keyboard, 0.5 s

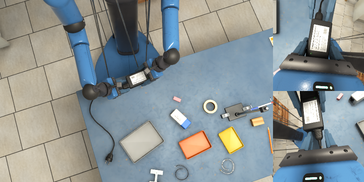R -71 1214 241, 61 75 25, 38 0 -92, 40. L 13 1216 288, -59 77 -24, -38 0 92, 69. Base. Camera 1339, -1 98 18, 100 1 0

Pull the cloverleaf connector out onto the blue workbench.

R> a4 s2 x40 L> x10
